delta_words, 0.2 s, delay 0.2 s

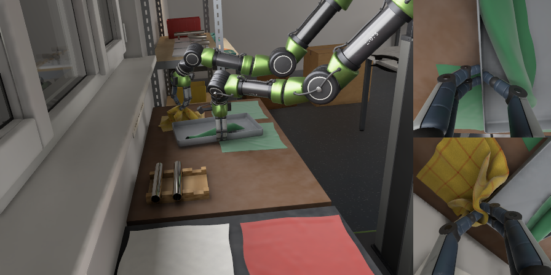R -143 473 1484, -7 100 0, 84 6 -54, 0, tips 0 -7 145, 12 4 147, -12 6 148. L 16 540 1281, -2 100 1, -6 -1 100, 0, tips 0 7 144, 12 -9 146, -12 -6 146. Base. Camera 1370, -3 39 92, 100 7 0

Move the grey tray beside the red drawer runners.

R left 7 up 3 away 11 tipleft 1t500531480i500476486m500474485 L up 1 tipaway 0 open 1t500482490i500519491m500514494 B500500500
